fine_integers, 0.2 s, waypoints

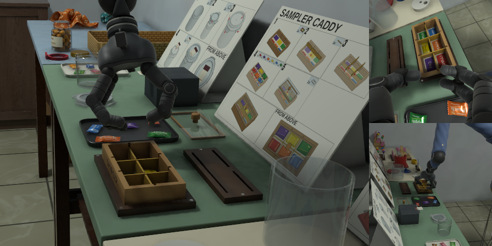R 671 -109 68, 21 -54 -82, -97 -2 -24, 38, tips 0 -31 159, 15 29 160, -15 30 160. Camera 735 -1021 390, 2 95 -32, 100 0 6
67061,-10940,6847,19244,-20247,8255,3794,0,-3087,15852,1517,2910,15983,-1517,3004,16034

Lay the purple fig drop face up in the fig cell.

65351,-6137,5658,16425,-25033,5899,3790,0,-3148,15842,1517,2973,15993,-1517,3004,16004
